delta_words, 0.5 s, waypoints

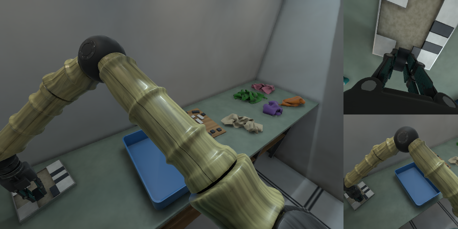R -559 622 299, 0 100 0, 63 0 77, 25. Base. Camera 706, 0 60 80, 100 0 0

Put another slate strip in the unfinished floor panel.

R left 11 down 36 near 5 cw 1 tipleft 1 close 6 B500500500
